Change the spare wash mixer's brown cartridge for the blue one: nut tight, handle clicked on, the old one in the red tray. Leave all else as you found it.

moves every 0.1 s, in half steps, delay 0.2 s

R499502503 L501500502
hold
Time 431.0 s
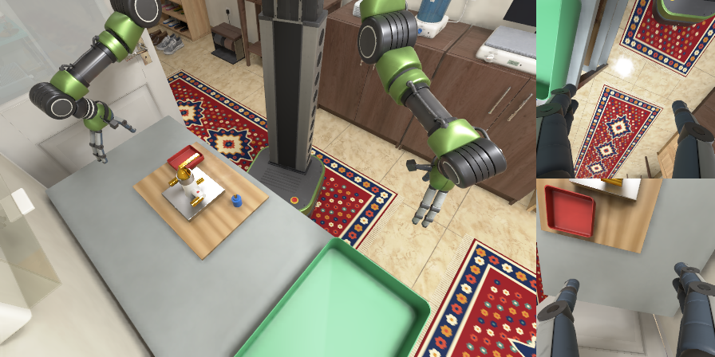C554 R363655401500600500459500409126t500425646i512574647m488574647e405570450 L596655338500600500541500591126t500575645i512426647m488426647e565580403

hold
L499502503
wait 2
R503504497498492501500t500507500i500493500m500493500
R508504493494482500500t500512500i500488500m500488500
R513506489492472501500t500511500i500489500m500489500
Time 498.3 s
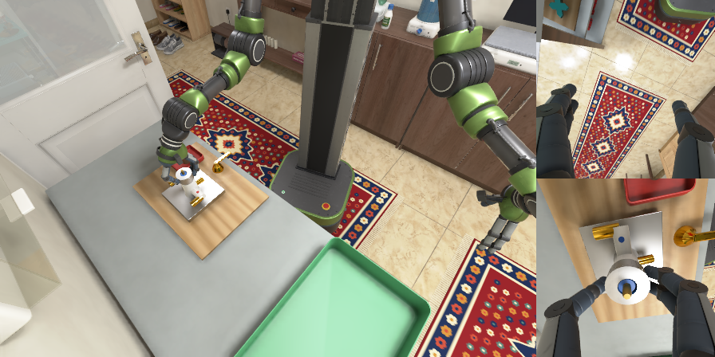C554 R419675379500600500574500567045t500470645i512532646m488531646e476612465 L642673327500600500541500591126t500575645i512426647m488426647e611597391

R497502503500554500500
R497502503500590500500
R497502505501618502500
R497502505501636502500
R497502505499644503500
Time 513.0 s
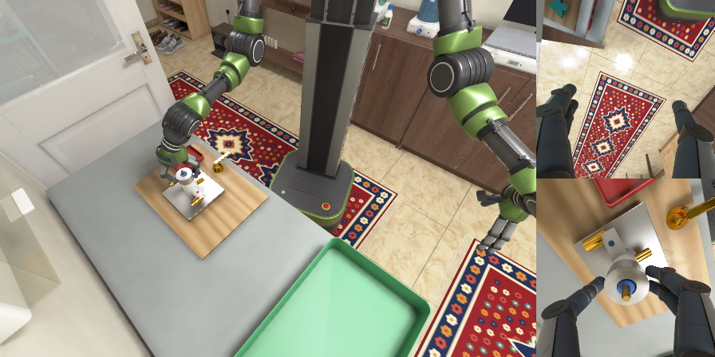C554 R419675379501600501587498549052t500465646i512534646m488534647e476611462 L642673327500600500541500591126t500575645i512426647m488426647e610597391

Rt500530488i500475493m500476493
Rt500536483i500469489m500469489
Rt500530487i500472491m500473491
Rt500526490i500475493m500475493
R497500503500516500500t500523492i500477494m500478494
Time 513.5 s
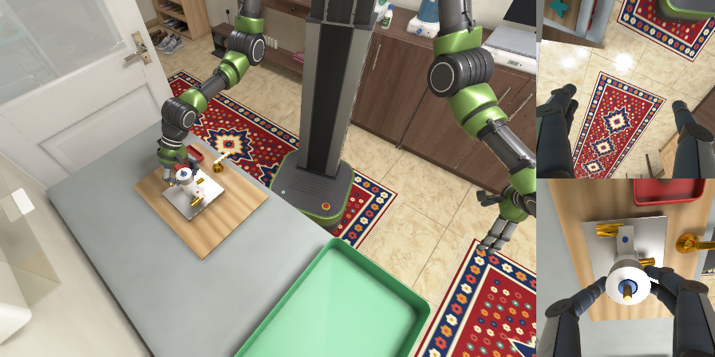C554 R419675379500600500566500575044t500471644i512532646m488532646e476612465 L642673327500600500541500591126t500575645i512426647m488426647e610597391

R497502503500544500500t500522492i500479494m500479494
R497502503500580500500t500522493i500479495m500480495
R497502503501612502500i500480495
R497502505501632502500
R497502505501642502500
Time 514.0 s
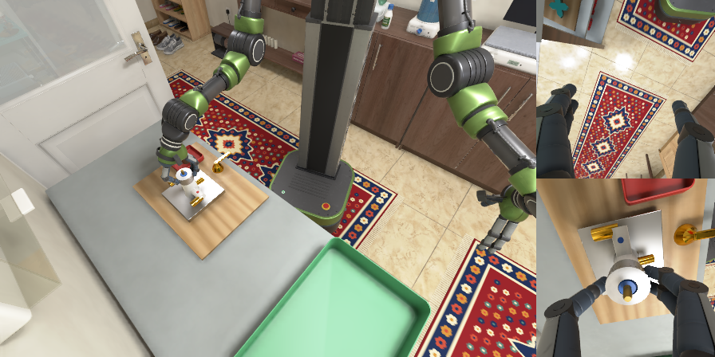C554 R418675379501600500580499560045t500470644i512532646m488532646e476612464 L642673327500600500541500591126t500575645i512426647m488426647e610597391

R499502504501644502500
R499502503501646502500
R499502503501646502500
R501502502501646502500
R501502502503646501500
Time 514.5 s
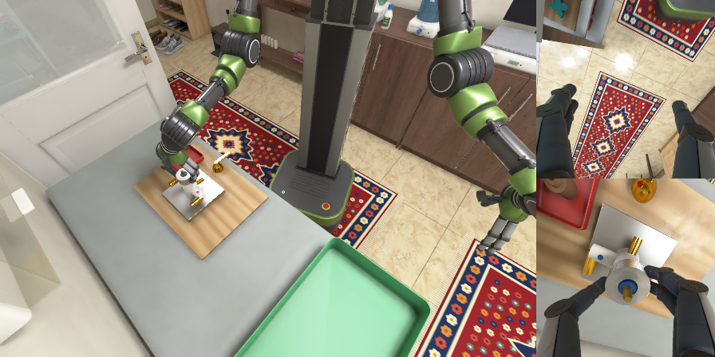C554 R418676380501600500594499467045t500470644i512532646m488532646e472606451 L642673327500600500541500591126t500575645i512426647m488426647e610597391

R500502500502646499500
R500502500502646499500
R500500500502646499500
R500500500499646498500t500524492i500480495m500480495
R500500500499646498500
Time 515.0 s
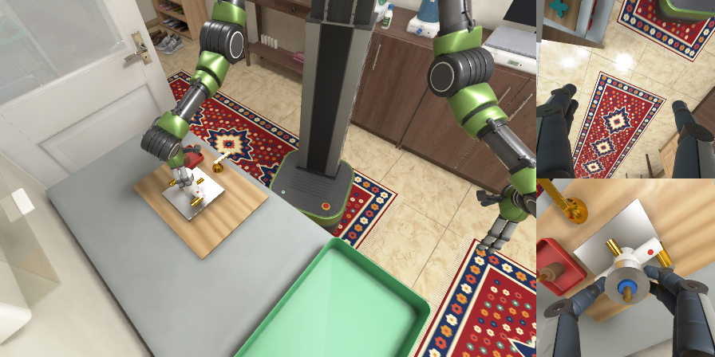C554 R419676380500600499519500402045t500470644i512532646m488531646e461591434 L642673327500600500541500591126t500575645i512426647m488426647e610597391

R499502498499646498500
R499502498499648498500
R497502499497648499500t500526492i500480495
R497502499497648499500
R497502499495646497500
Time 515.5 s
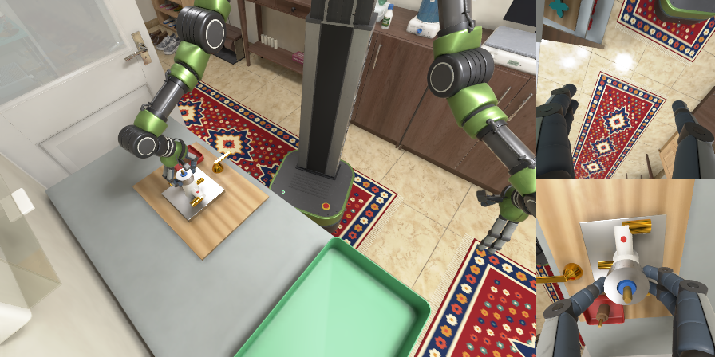C554 R419676380499600501425500433045t500469644i512531646m488531646e451582432 L642673327500600500541500591126t500575645i512426647m488426647e611597391

R497502497495646497500
R497502497496648499500
R495502497496648499500
R495502497496648499500
R495502497496648501500
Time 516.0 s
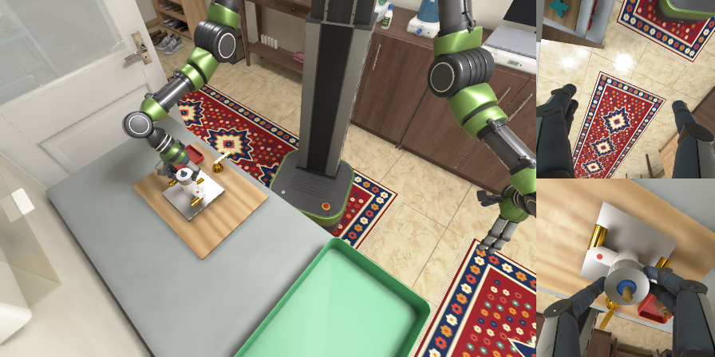C554 R419676380499600502405499531045t500469644i512531646m488530646e456599448 L642673327500600500541500591126t500575645i512426647m488426647e611597391

R496502499496648501500
R494502500496648501500
R494502500494638502500
R494500500495622504500t500525492
R496500499495594504500t500513497i500490498m500490498
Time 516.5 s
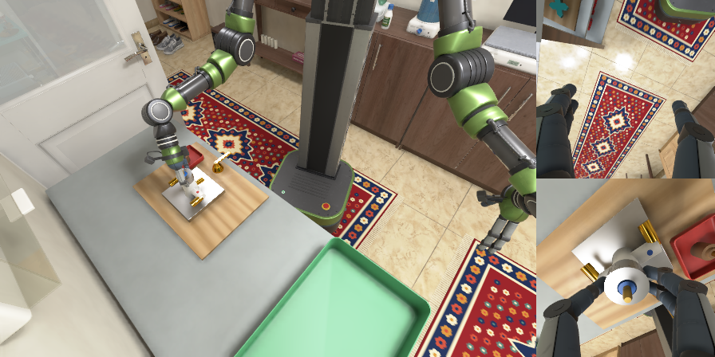C554 R419676379501600503479498598045t500469644i512531646m488531646e468610462 L642673327500600500541500591126t500575645i512426647m488426647e610597391

R496500499497562503500t500499500i500499500m500499500
R496500499497534503500t500498500i500501500m500501500
Rt500497500i500502500m500502500
Rt500497500i500503500m500503500
R498502501
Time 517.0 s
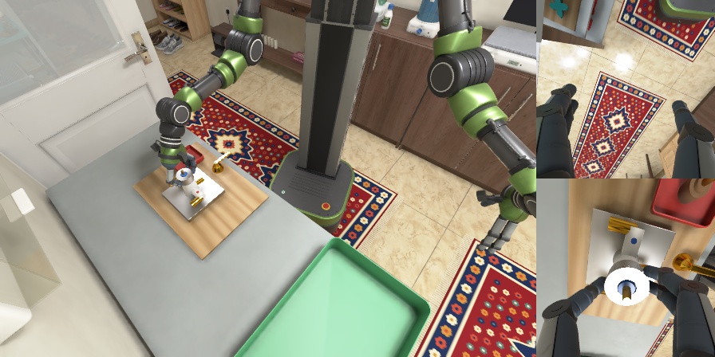C554 R419676379501600500541499591048t500467644i512532646m488533647e474612466 L642673327500600500541500591126t500575645i512426647m488426647e610597391

Ri500502500
hold
hold
hold
R499500503500468500500
R501500502500434500500
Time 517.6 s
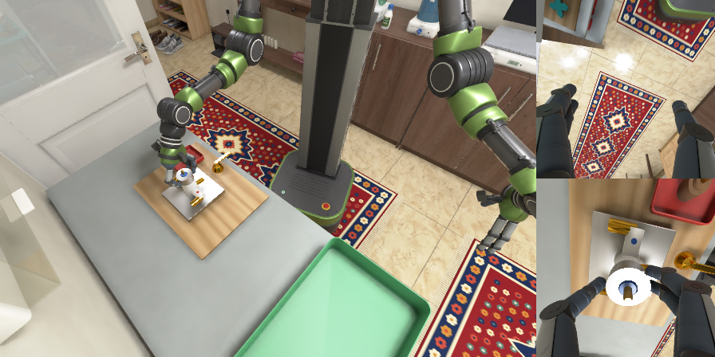C554 R418676379500600500543500590054t500464644i512536646m488536647e475612466 L642673327500600500541500591126t500575645i512426647m488426647e610597391

R501500502500398500500
R501502502499376498500t500499501m500501500
R500500500499362498500t500498501
R497500499497356499500
R499500498497354499500i500501500
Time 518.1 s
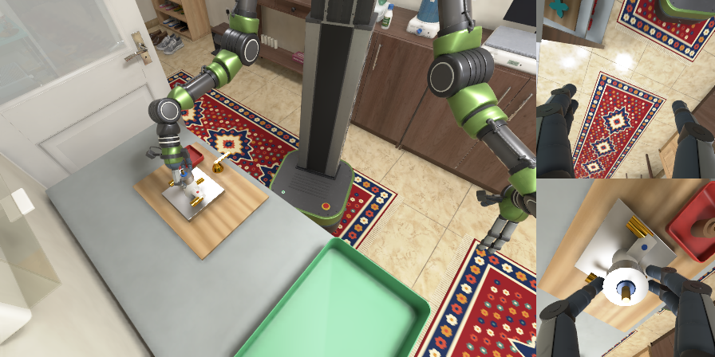C554 R419676380500600502487498599055t500464645i512536646m488536647e471611464 L642673327500600500541500591126t500575645i512426647m488426647e610597391

R500500500497354497500
R501498502499354496500
R501498504499354496500
R501498504499354498500
R501498504499354498500
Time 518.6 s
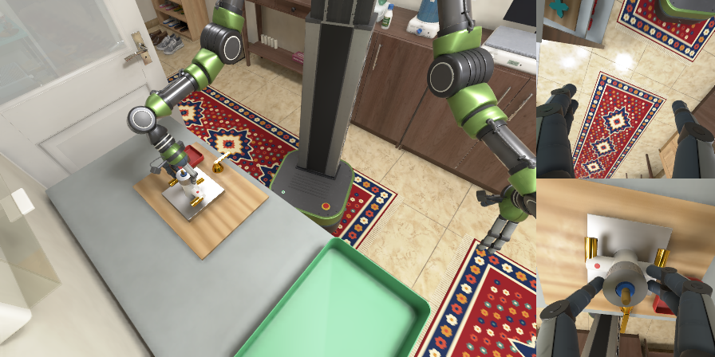C554 R419676379499600500408499538057t500463645i512536646m488536646e458602452 L642673327500600500541500591126t500575645i512426647m488426647e610597391

R501498504501354497500
R501498504501354497500
R501498504502354499500
R501500504502354499500
R501500504502354499500
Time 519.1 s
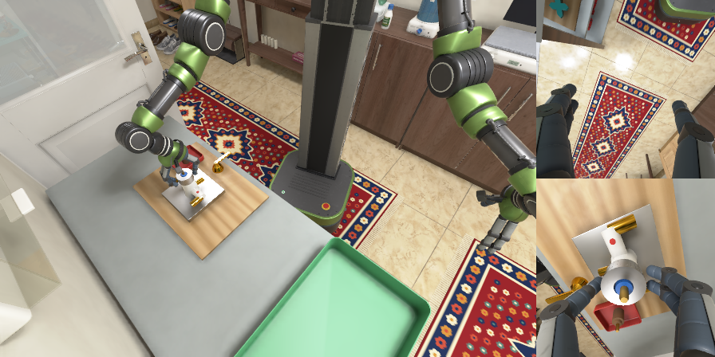C554 R418676380500600499421499439057t500462645i512536646m488536646e450585434 L642673327500600500541500591126t500575645i512426647m488426647e610597391

R501500504502356499500
R501500504502356499500
R499500504501356502500
R497500505501354502500
R497500505501354502500
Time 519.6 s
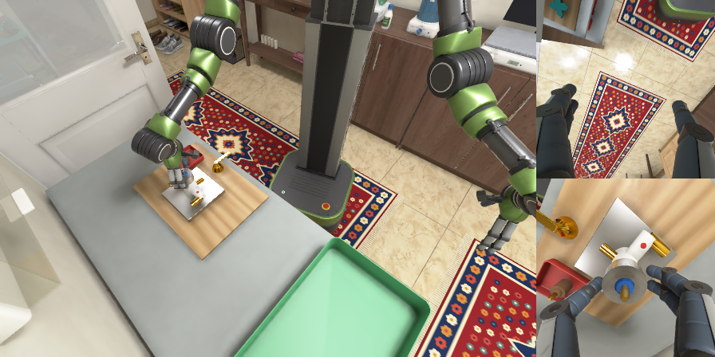C554 R418676379501600499512499401057t500462645i512536646m488536646e458587432 L642673327500600500541500591126t500575645i512426647m488426647e610598391

R499500504501354502500
R499502504501354502500
R499502503501354502500
R499502503499356503500
R499500503499356503500
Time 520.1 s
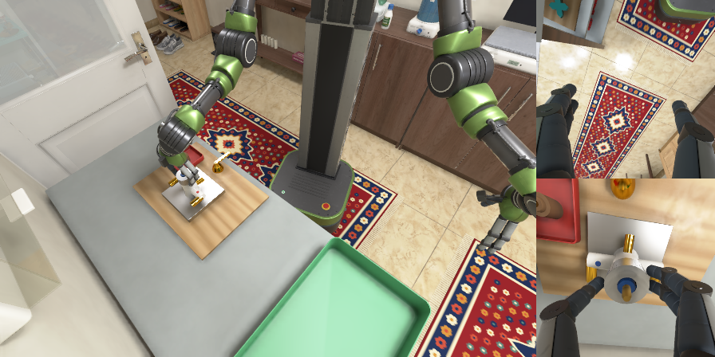C554 R418676379501600500592499461057t500462645i512536646m488536646e470604447 L642673327500600500541500591126t500575645i512426647m488426647e610597391

R499500503499358503500t500504500i500496500m500496500
R496500501497368503500t500505500i500495500m500495500
R496500499497388503500t500505500m500495500
R496500499497426503500t500505500i500495500m500495500
R496500499498460501500t500515496i500488498m500488498
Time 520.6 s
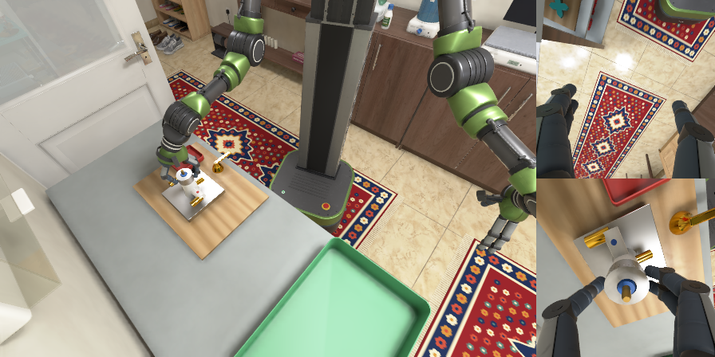C554 R419676379501600501583499556050t500466646i512533646m488533647e476611462 L642673327500600500541500591126t500575645i512426647m488426647e610597391

R496502501498484501500t500530488i500475493m500476493
Rt500536483i500468489m500468489
Rt500531487i500472491m500472491
Rt500527489i500474492m500474492
R497500503500518500500t500534484i500467489m500467489
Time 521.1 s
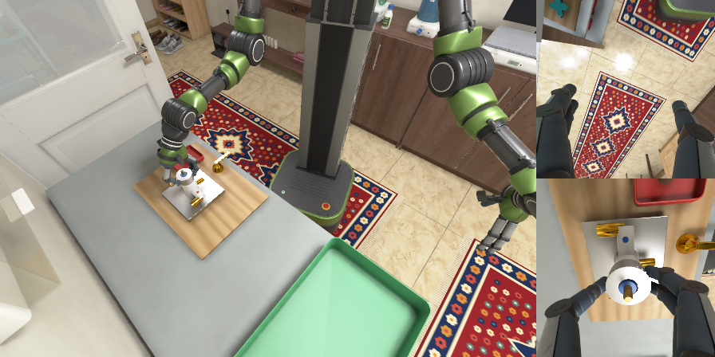C554 R418676379500600500566500575044t500471644i512533646m488532646e476612465 L642673327500600500541500591126t500575645i512426647m488426647e610597391

R497500503500550500500t500536482i500466488m500466487
R497500505500586500500t500537482i500465488m500465487
R497500505500616500500
R497500505501634502500
R499500504501642502500
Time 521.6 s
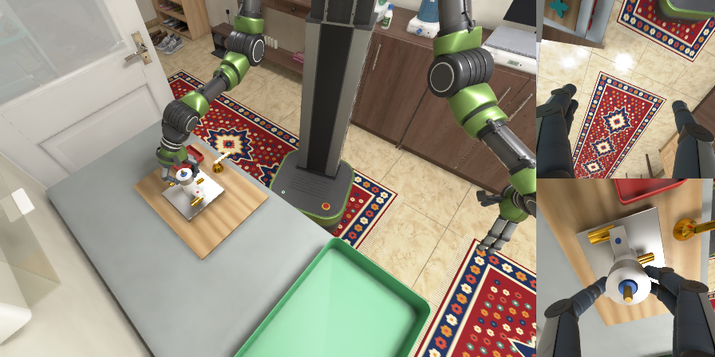C554 R418676379501600500585499552044t500471644i512532646m488532646e476612464 L642673327500600500541500591126t500575645i512426647m488426647e611597391

R499500504501638504500
R499500503501626504500
R499500503501606504500
R499500503501582502500
R499500503501564502500
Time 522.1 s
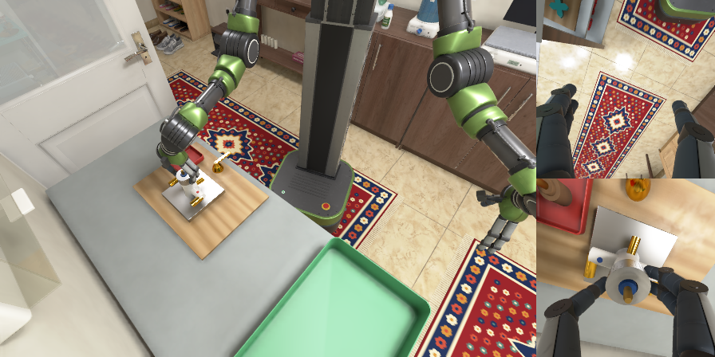C554 R418676380501600500592499461044t500471644i512532646m488532646e472606451 L642673327500600500541500591126t500575645i512426647m488426647e610597391

R499500503500554500500
R498500501500550500500
R500500500500548500500
R500500500500548500500
R500500500500548500500
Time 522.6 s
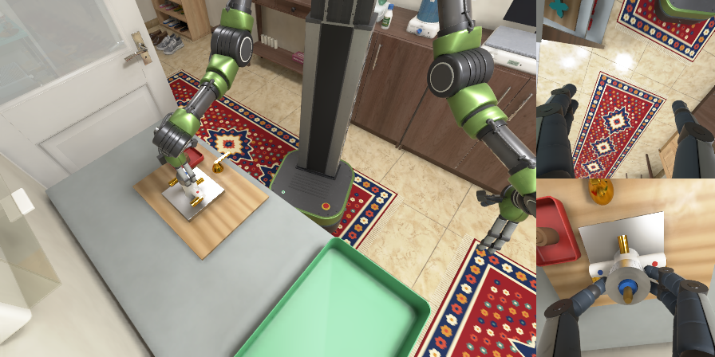C554 R418676380500600500566500425044t500471644i512532646m488532646e468600442 L642673327500600500541500591126t500575645i512426647m488426647e610597391

R498500501500550500500
R500500500500550500500
R500500500500550500500
R500500500500550500500
R498500501500544500500
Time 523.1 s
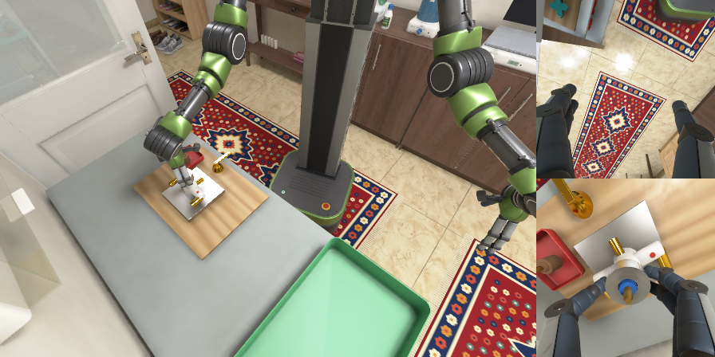C554 R419676380500600500536500407044t500471644i512532646m488532646e464594437 L642673327500600500541500591126t500575645i512426647m488426647e610597391

R498498501500534500500
R498498501500526500500
R499502503500492500500
hold
hold
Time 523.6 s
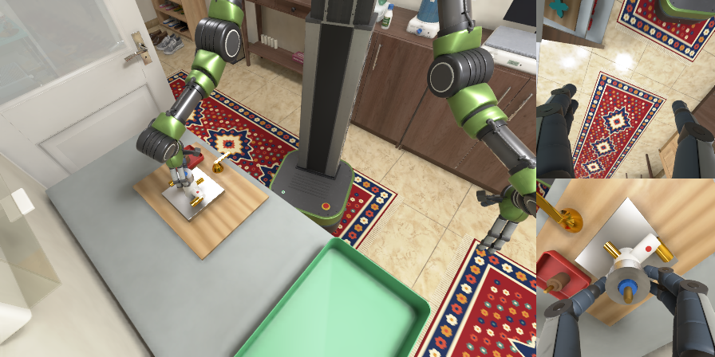C554 R419676380500600500513500401044t500471644i512532646m488531646e460590434 L642673327500600500541500591126t500575645i512426647m488426647e610597391

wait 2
Rt500520494i500482496m500482496
Rt500499500i500499500m500499500
Rt500499500i500501500m500501500
Rt500499500i500502500m500502500
R499496503500496500500
R499486503500488500500t500499500i500502500m500502500
R501474502500480500500t500497500i500503500m500503500
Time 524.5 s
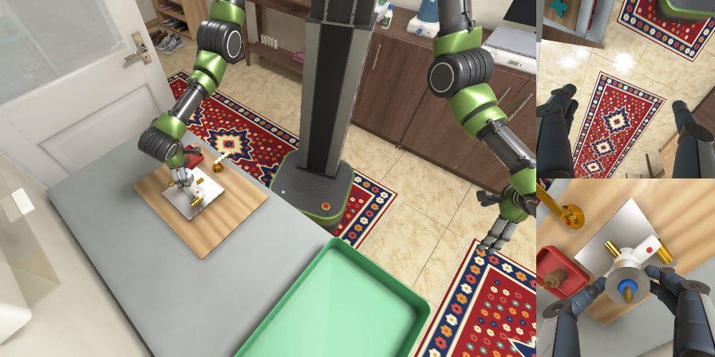C554 R419676380500600500520500402049t500468644i512534646m488534646e461591435 L642673327500600500541500591126t500575645i512426647m488426647e610597391

R501462502500472500500t500497500
R501458504500470500500t500497500i500501500
R502458506500472500500t500497501
R511468520499474498500t500504501i500492500m500495500
R524482541497474497500t500504501i500490500
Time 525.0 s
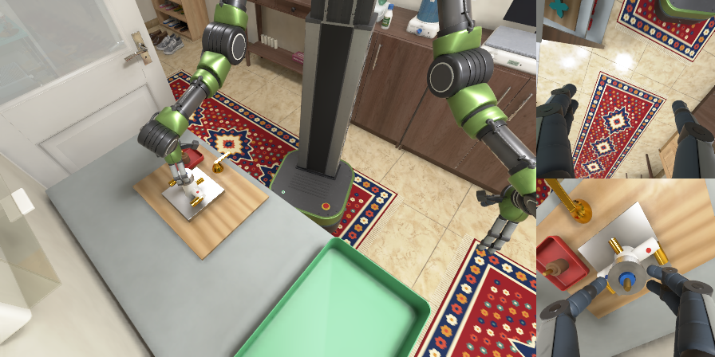C554 R419670380500600500533500406055t500465644i512537646m488537646e464596438 L642673327500600500541500591126t500575645i512426647m488426647e610597391

R540504569494472496500t500505500i500495500m500495500
R554524592494470496500t500505500i500495500m500495500
R562542604494468496500m500495500
R565554607494468496500m500497500
R561560600494470496500t500513497i500490498m500490498
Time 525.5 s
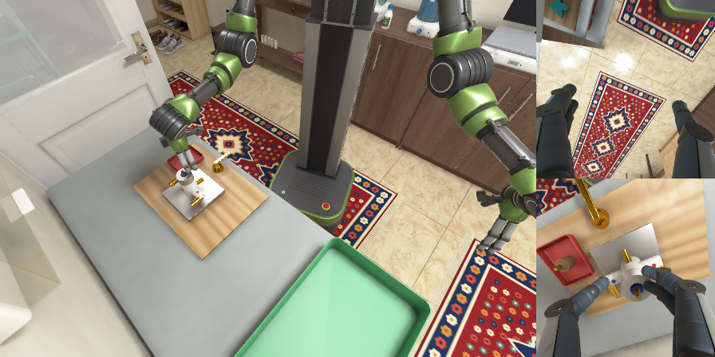C554 R424667389502600498551497414044t500469645i512529646m488531647e472607452 L642673326500600500541500591126t500575645i512426647m488426647e610597391

R555564589494474496500t500504499i500497499m500497499
R544562574494476496500t500497501i500502501m500500501
R533560556494480496500i500505501m500503501
R521548537497484497500
R511530520
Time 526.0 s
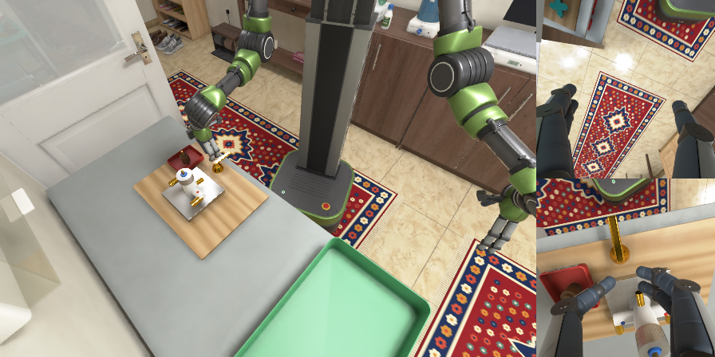C554 R437679408506600494568492427031t500476644i512524646m488525646e484616476 L642673327500600500541500591126t500575645i512426647m488426647e610597391

hold
hold
R499504503
hold
R499506503t500504500i500496500m500496500
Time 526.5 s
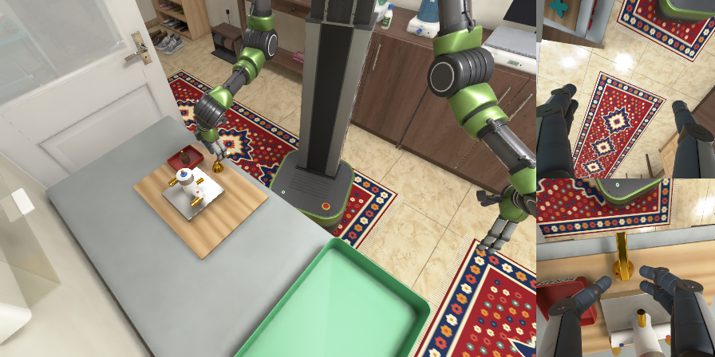C554 R440685412508599493573490432038t500472646i512527646m488527646e487617481 L642673327500600500541500591126t500575645i512426647m488426647e610597391

R499524503498498501500t500505499i500497500
R499544503t500517495i500488497m500488497
R499552503t500505498i500497499m500497499
R499548503t500497501i500501501m500502501
R499532503
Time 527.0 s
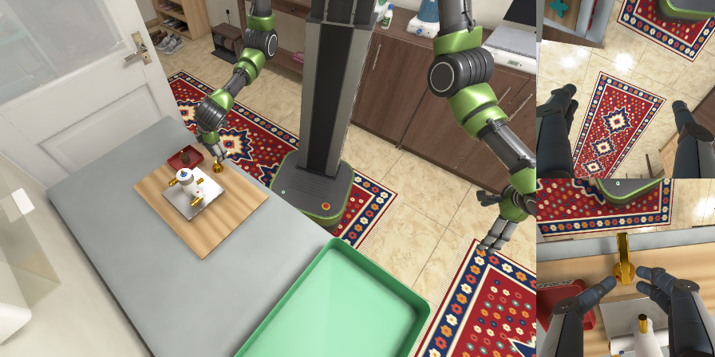C554 R440689413508599493573490433020t500482643i512520645m488519645e487617481 L642673327500600500541500591126t500575645i512426647m488426647e610597391

R499518503t500500502i500498501m500498501
R498508501500502500500i500496500m500495500
R498504501500506500500t500504500i500495500
Rt500505500i500495500m500495500
Rt500505500i500495500m500495500
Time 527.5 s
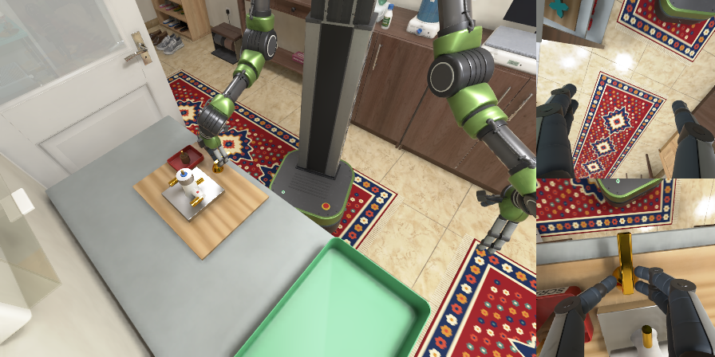C554 R440694413507599493573490432022t500480645i512519646m488519647e486617480 L642673327500600500541500591126t500575645i512426647m488426647e610597391

Rt500505500i500495500m500499500
Rt500502500i500495500m500501500
Rt500506497i500495498m500494498
Rt500520490i500485493m500482493
R499490503t500531481i500476487m500473487
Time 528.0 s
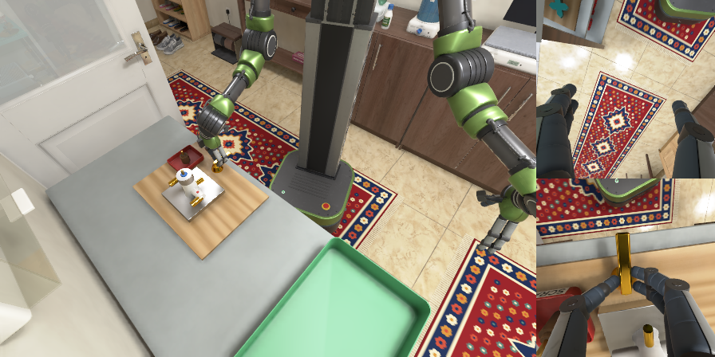C554 R440694412507599493571490431015t500484646i512514647m488517647e486617479 L642673327500600500541500591126t500575645i512426647m488426647e610597391

R498468501t500533479i500473486m500471486
R493440492
R484414478m500471485
R474396460
R465388444499498498500
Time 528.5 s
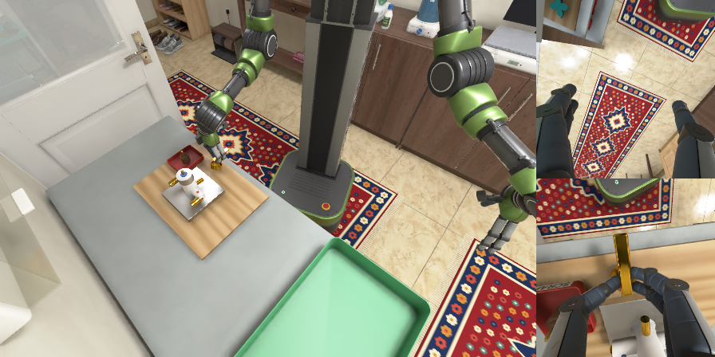C554 R439688412507599493571490431010t500487644i512513646m488515646e486617480 L642673327500600500541500591126t500575645i512426647m488426647e610597391

R458390432
R451394422
R450402418
R450412420
R454430425
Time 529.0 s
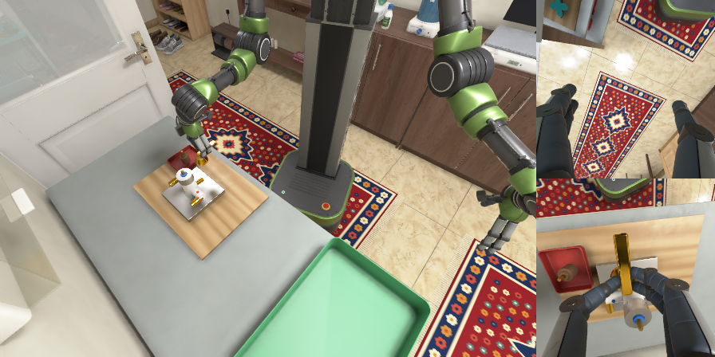C554 R431666399508599493572489431010t500487644i512513646m488515646e481614469 L642673327500600500541500591126t500575645i512426647m488426647e610597391

R458448432
R465474446
R475500462498498501500
R484516478
hold
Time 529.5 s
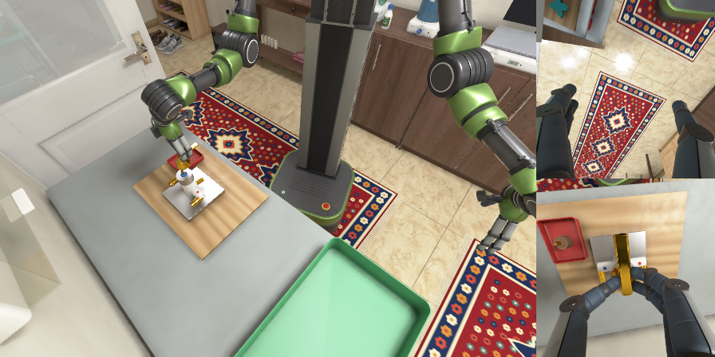C554 R422654384508599493572489431010t500487644i512513646m488515646e472607453 L642673327500600500541500591126t500575645i512426647m488426647e610597391

hold
R498502501
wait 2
R499508503498502501500
R499514503496504501500
R499518504t500531481
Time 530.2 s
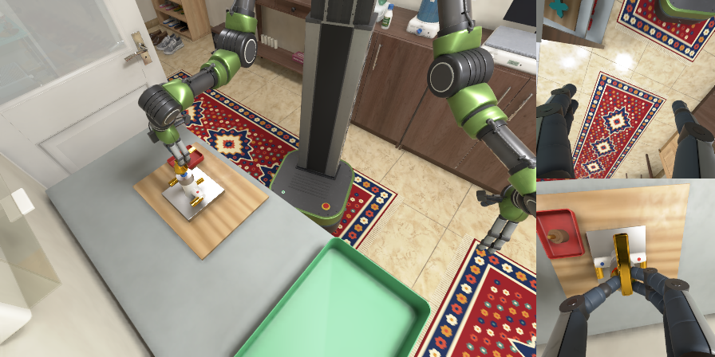C554 R421656382508599492573489432010t500487644i512513646m488515646e470605450 L642673327500600500541500591126t500575645i512426647m488426647e610597391

R499518504496502501500
R499520504
R499520504
R499522503
R499520503
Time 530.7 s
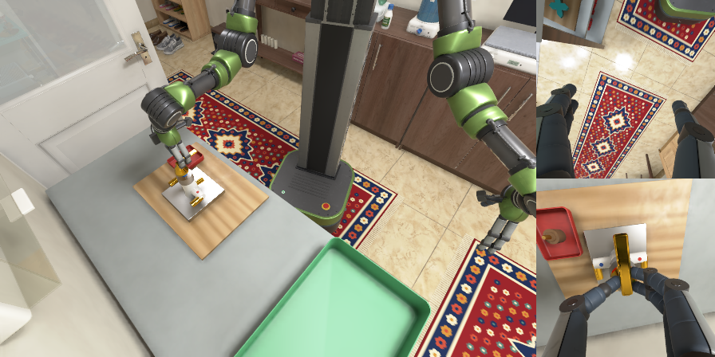C554 R421659382507599490571488431010t500487644i512513646m488515646e471606452 L642673327500600500541500591126t500575645i512426647m488426647e610597391

R499514503
hold
hold
hold
R499512503
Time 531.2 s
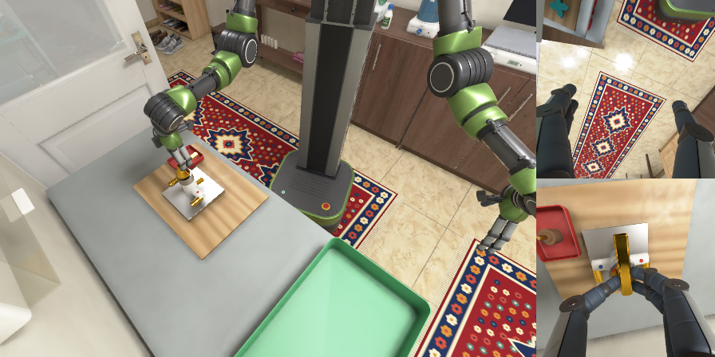C554 R421662382507599490572488431010t500487644i512513646m488515646e471606452 L642673327500600500541500591126t500575645i512426647m488426647e610597391

R499524503
R501532502
R499536503
R498536501t500532480m500472486
R498536501501500497500
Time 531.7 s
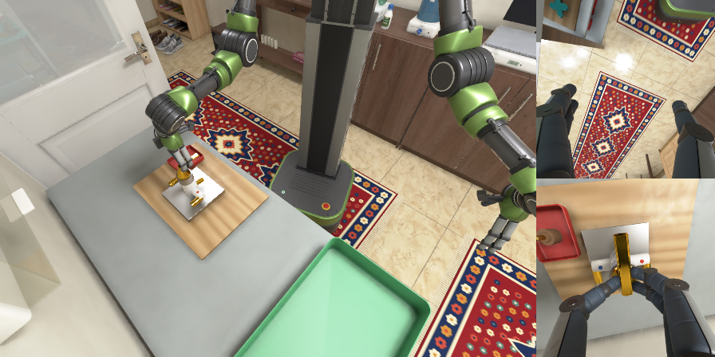C554 R421663382506599489572488431010t500487644i512513646m488515646e471606452 L642673327500600500541500591126t500575645i512426647m488426647e610597391

hold
hold
hold
hold
R499518498
R499506498
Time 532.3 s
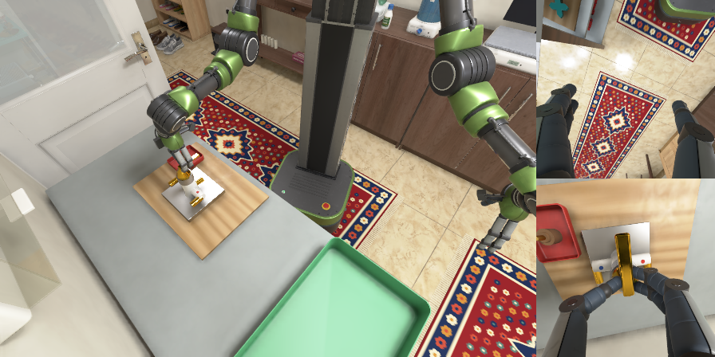C554 R421664382505599489571488431010t500488642i512514646m488517645e471606452 L642673327500600500541500591126t500575645i512426647m488426647e610597391

R499500498
R499498498
R499496498
hold
hold
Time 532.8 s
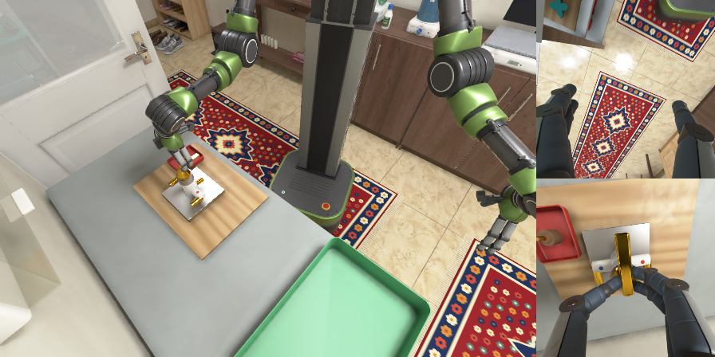C554 R421663382507599490571488431010t500488643i512514646m488517645e471606452 L642673326500600500541500591126t500575645i512426647m488426647e610597391

hold
R497500499t500524486i500479490m500478491
Rt500509496i500493497m500492498
Rt500499500i500501500m500501500
Rt500498500i500502500m500502500
Rt500497500i500503500m500503500
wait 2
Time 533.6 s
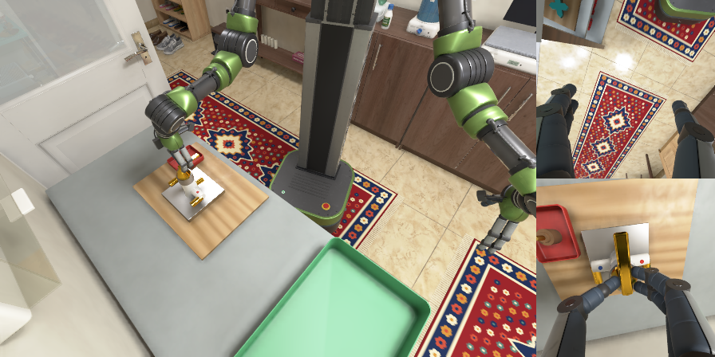C554 R421663382507599490571488431015t500484644i512516647m488518646e471606452 L642673327500600500541500591126t500575645i512426647m488426647e610597391

R501498504t500497500i500506500m500503500
R501484504t500486502i500515500m500512501
R501464504500498500500t500477502i500522500m500520501
R505448509503492501500t500475502i500523500m500522501
R514438516503484503500t500483500
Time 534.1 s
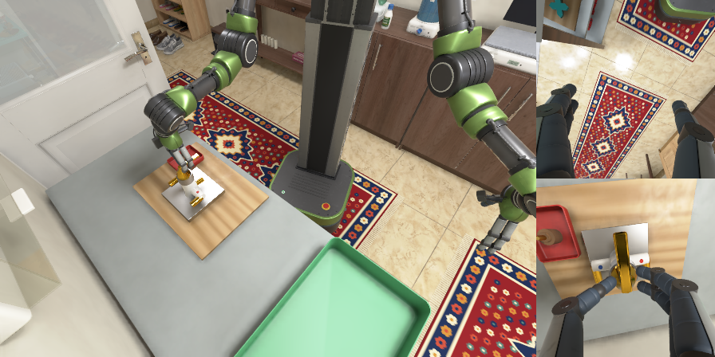C554 R421662382507599490571488431034t500475645i512526647m488526646e471606452 L642673327500600500541500591126t500575645i512426647m488426647e610597391

R528434533506474506500
R540432546507468508500
R545438554507464508500
R545446554507464508500
R541458547506468506500
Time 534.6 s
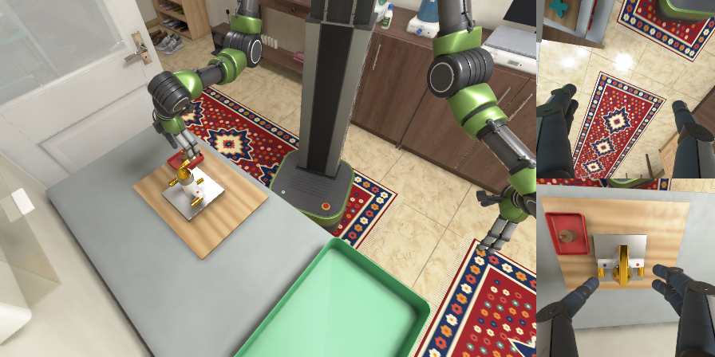C554 R426648387505600494581493442074t500454645i512545647m488544647e474609456 L642673327500600500541500591126t500575645i512426647m488426647e610597391

R534468539506472506500
R522478528506478504500
R515486518505484503500
R506494511503490501500
hold
